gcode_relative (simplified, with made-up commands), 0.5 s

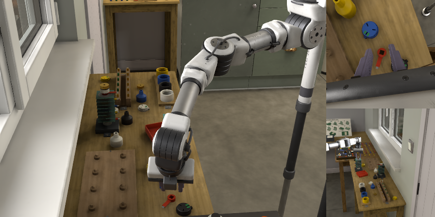R 703 387 45, -8 -44 -90, -98 17 0, 34. Base. Camera 795 1219 737, -7 -87 -48, -100 8 0

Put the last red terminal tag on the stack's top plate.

G91 G1 X1.3 Y2.2 Z-25.0 A0.0 B0.1 C-1.2 S34.0
